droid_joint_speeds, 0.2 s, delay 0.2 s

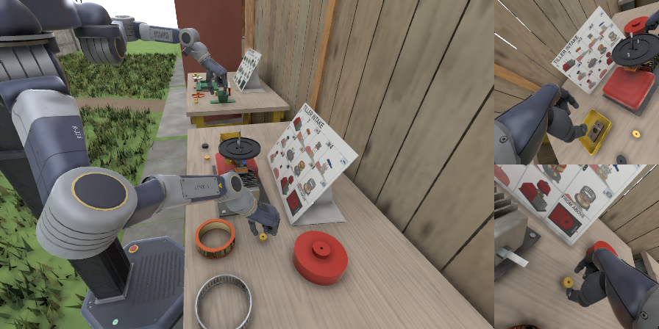R joints 56 64 -118 81 26 -37 65, 532 -250 45, 0 0 -100, 100 0 0, 21, tips 15 22 124, 15 73 126, 7 43 74, -10 40 66, -22 40 59. L joints 84 98 -92 108 98 -49 -1, 459 310 322, 0 0 -100, -91 41 0, 22, tips 15 -21 124, 16 -72 125, 6 -43 74, -10 -40 66, -21 -40 59. Torso joints 633. Base. Camera 380 -688 606, 18 81 -56, 98 -20 1

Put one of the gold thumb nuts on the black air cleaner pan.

[-0.01, -0.09, -0.01, -0.10, -0.08, 0.05, 0.01, 0.77, 0.000, 0.000, 0.000, 0.000, 0.000, 0.000, 0.000, 0.000, 0.000, 0.000, 0.000, 0.000, 0.000, 0.000, 0.000, 0.00, 0.00, 0.00, 0.00, 0.00, 0.00, 0.00, 0.78, 0.000, 0.000, 0.000, 0.000, 0.000, 0.000, 0.000, 0.000, 0.000, 0.000, 0.000, 0.000, 0.000, 0.000, 0.000, 0.000, 0.000, 0.000, 0.00]
